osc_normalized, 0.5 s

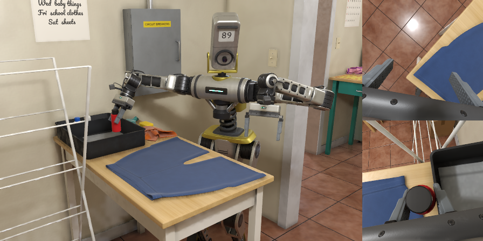R 458 -370 182, 55 -19 -81, -33 -94 0, 42. L 425 330 202, 26 2 -97, 8 -100 0, 110. Base. Camera 1662 675 631, -84 -47 -28, -49 87 -1

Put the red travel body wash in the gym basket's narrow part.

[-0.083, -0.616, -0.004, -0.004, 0.007, -0.544, 0.31, 0.000, 0.000, 0.000, 0.000, 0.000, 0.000, -1.00, 0.000, 0.000, 0.000]
